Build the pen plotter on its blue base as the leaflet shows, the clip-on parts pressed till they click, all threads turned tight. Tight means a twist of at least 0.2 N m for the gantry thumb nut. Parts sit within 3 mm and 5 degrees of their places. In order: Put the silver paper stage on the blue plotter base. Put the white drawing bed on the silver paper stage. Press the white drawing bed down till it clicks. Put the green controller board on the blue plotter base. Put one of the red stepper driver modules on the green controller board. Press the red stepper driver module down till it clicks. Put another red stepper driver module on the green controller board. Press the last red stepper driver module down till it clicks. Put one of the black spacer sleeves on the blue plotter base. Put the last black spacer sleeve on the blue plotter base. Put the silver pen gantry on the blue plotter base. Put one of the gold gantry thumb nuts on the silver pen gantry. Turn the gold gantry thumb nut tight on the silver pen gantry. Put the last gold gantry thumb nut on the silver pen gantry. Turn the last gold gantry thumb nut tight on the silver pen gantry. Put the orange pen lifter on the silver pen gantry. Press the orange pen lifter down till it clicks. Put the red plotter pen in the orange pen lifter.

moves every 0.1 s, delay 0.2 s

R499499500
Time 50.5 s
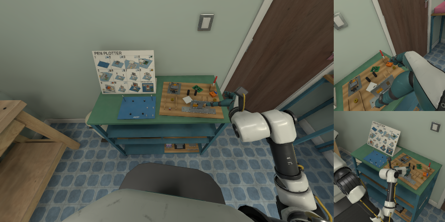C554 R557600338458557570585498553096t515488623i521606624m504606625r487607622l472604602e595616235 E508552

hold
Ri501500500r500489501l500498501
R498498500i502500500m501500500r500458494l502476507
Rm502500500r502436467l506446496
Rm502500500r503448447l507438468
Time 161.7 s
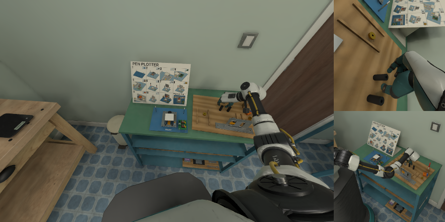C550 R599650387514594531408500540019t515523624i515570626m507543575r490540566l479539560e591599289 E485548

hold
hold
Rt500506500i500494500
hold
Rt500506500i500494500
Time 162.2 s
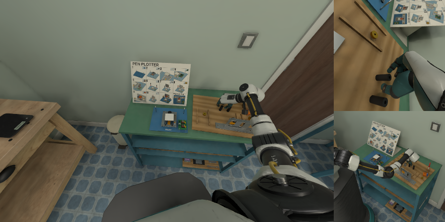C550 R599652387514594531408500540019t515523624i515570626m507543575r490540566l479539560e591600289 E485548

Rt499505500i500494500
Ri500494500
Rt500504500i501493500
Rt500501500i500496500
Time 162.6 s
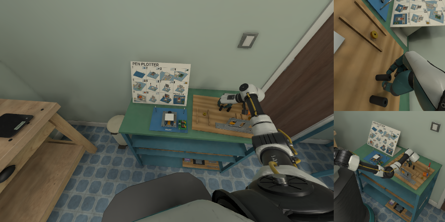C550 R599652387514594531408500540008t515530624i515562626m507543575r490540566l479539560e591600289 E485548

Rt501505499i501494498m500500499r500500499l500500499
Rt501507498i501493497m500500497r500500497l500500497
Rt501510497i501492497
Ri501492498m500500497r500500497
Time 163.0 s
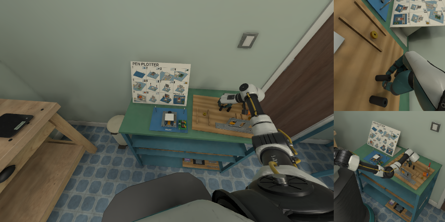C550 R599652387514594531408500540006t515531625i516559626m507543574r490540566l479539559e591600289 E485548

Rt501508498m500500497r500500497l501501498
Rm500500497l501501498
R499496499i502491497m500500497r500500497l501501498
R499487499m500500497r500501498l500500498
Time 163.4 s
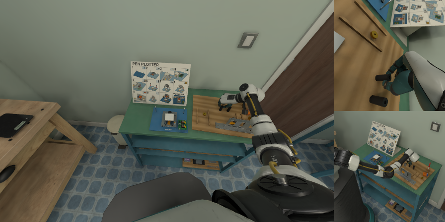C550 R599652387514594531408500540005t515532624i515560626m507544570r490540562l479540556e591600289 E485548

R497476498500499500500
R485468497499496500500i501492498m500500497r500501498l500501498
R470465497499494500500
R457471498499491501500
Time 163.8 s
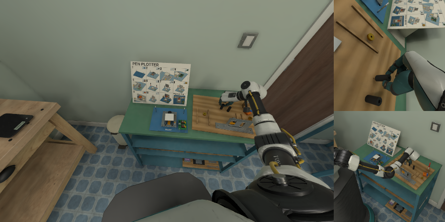C550 R598645387514594531408501539005t515532625i516559626m507544567r490541559l479540554e592598289 E485548

R450479497499489501500
R446483497499489501500
R445484497499488500500
R444487497498488500500
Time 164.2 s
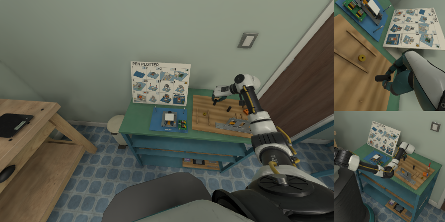C550 R579635386509594532403500526005t515532624i516559626m507544565r490541558l479541553e590600290 E485548

R443489497499488501500
R443493497499488501500
R444497497500488500500
R443498497500488501500
